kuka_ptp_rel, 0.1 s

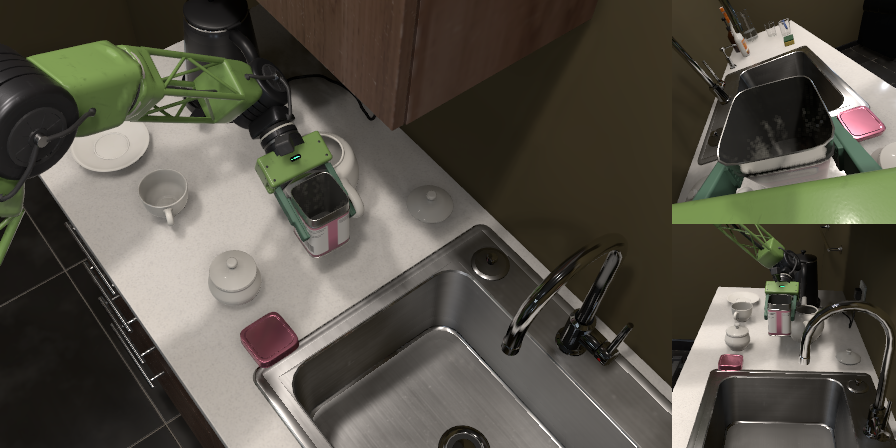R joints -11 40 91 -62 86 -45, 880 -61 157, -9 -91 -40, -99 11 -4, 73. Torso joints 546. Camera 421 -655 1225, 36 45 -82, 79 -61 1

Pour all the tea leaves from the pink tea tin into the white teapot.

PTP_REL {A1 0.12, A2 0.39, A3 2.33, A4 -1.64, A5 -1.36, A6 1.59}
GRIP(53.9)
